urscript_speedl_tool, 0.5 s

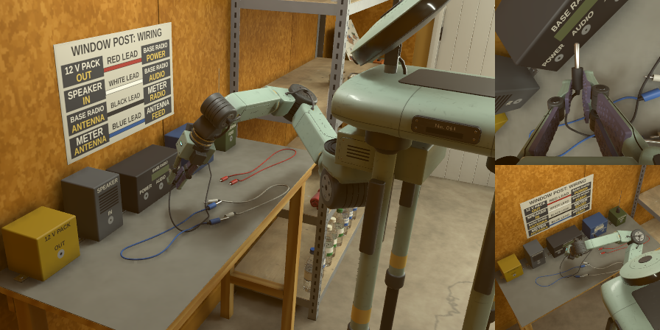R -179 574 1248, -48 85 20, 83 37 41, 13. Base. Camera 1531, 1 39 92, 100 -3 0

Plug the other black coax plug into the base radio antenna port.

speedl(in_tool([0.125, 0.160, 0.012, -0.14, 0.03, -1.01]), a=5)
rq_move(255)
set_base([0.000, 0.000, 0.000])
